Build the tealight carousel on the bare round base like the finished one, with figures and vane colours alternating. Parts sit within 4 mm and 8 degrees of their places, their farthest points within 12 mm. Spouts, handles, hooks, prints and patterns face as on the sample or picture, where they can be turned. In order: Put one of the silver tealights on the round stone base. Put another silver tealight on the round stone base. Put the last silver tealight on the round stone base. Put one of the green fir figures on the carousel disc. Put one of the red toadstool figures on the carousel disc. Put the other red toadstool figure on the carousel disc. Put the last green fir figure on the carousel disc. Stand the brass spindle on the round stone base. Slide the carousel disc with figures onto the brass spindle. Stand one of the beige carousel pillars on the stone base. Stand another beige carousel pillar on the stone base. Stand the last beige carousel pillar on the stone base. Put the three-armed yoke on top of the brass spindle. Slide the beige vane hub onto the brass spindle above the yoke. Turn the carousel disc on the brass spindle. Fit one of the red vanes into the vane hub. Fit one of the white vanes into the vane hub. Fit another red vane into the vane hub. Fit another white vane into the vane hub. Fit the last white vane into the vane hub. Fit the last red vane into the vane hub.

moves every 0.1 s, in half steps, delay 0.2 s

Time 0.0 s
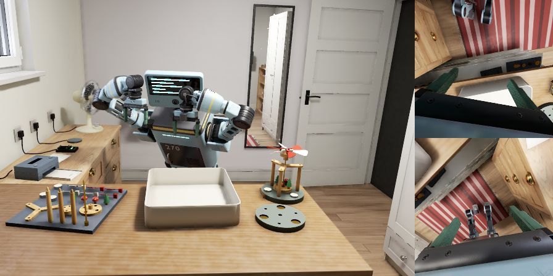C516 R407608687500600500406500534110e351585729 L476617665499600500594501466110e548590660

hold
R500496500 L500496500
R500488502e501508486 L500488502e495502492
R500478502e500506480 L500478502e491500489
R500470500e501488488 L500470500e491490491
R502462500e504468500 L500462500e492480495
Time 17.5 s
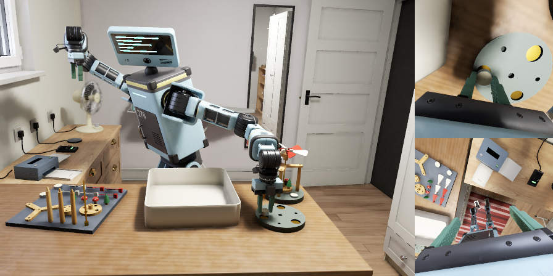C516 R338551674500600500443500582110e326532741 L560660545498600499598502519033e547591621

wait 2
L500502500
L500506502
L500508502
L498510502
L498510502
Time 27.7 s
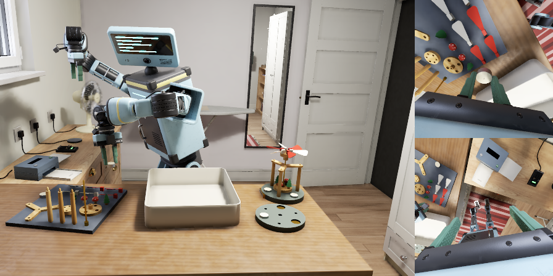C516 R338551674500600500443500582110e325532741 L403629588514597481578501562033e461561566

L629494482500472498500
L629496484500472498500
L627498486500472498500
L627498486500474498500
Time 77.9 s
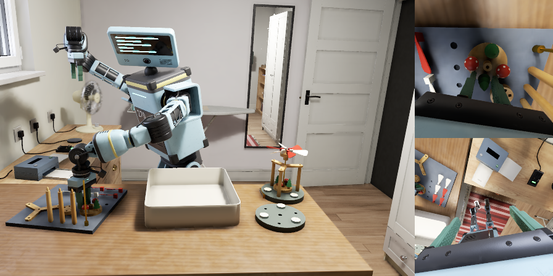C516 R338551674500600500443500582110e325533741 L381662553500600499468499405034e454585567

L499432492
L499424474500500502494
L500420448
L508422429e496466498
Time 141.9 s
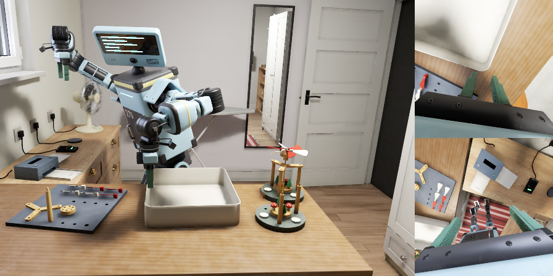C516 R321551673500600500443500582110e309532740 L448628530499600500523500403032e505558583

L391502496498508500500
L391502496498508500500
L391502498500508500500e404570468
L391502498500508500500
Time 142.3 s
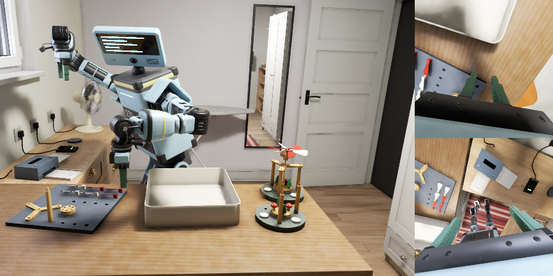C516 R321551673500600500443500582110e309532740 L424628530499600500517500401032e492577573

L391502498500508500500
L391504498500508500500
L391502498498508502500
L393502498498508502500
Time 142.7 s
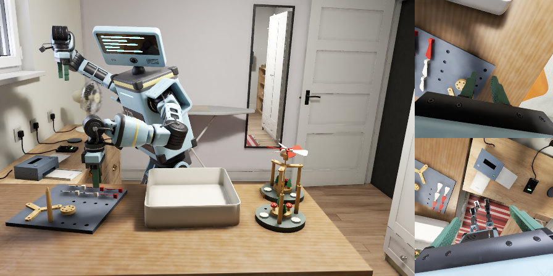C516 R321551673500600500443500582110e309532740 L401628529499600501511501401032e469590567

L393502498500510500500
L393502498500510500500
L399502497498508500500
L417502497498506500500
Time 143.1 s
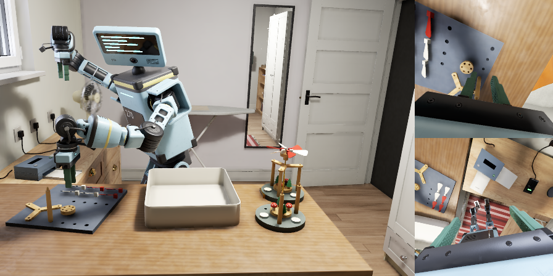C516 R321551673500600500443500582110e309532740 L377628529499600501504501400032e445593567

L439500499
L462500498498502502500
L478502498
L490502497500502500500
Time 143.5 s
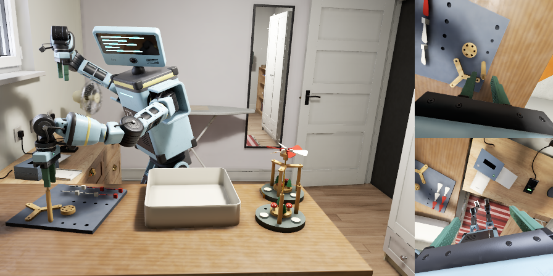C516 R321551673500600500443500582110e309532740 L361629529499600501501501400032e425589571

hold
hold
L502500500
hold
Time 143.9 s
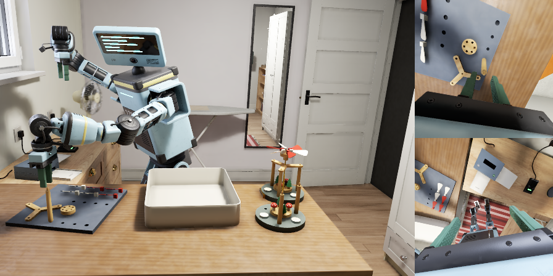C516 R321551673500600500443500582110e309532740 L358629528499600500499500400032e421588572

hold
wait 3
L500520500
L500540500
L500554500
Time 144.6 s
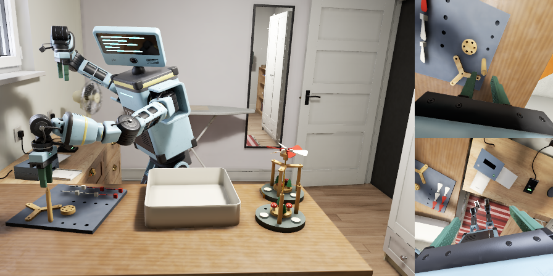C516 R321551673500600500443500582110e309532740 L359629528499600500500500400032e421588572

L500556500
L500560502
L500558502
L500552500
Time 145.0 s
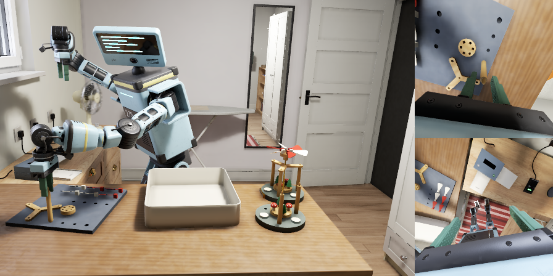C516 R321551673500600500443500582110e309532740 L359639528499600500500500400032e422593573

L500538500
L500520500
hold
L500500500
